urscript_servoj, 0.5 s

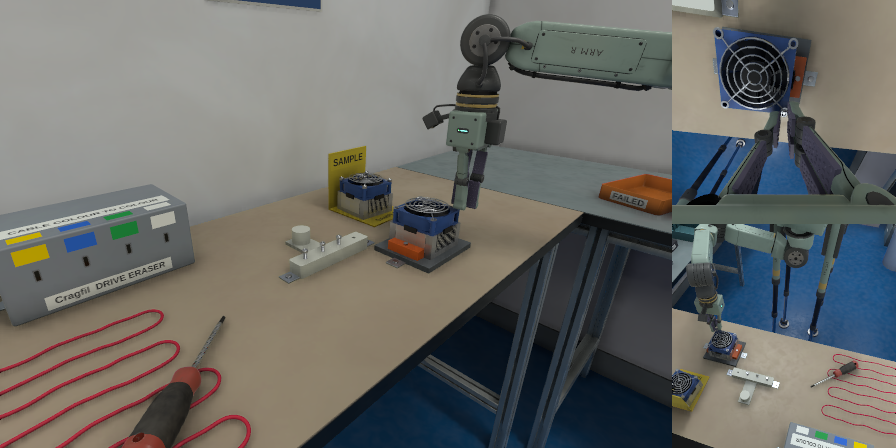R joints 76 104 -80 104 -74 96 18, 667 -179 901, 0 0 -100, 20 -98 0, 9. Torso joints 590. Base. Camera 314 400 1128, 71 -59 -40, -64 -77 1
servoj([1.3318, 1.8127, -1.3980, 1.8212, -1.2873, 1.6741, 0.3203])
rq_move(237)
set_torso([0.590])
set_base([0.000, 0.000, 0.0000])

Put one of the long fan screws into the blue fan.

servoj([1.3312, 1.8128, -1.3991, 1.8207, -1.2873, 1.6740, 0.3218])
rq_move(205)
set_base([0.000, 0.000, 0.0001])
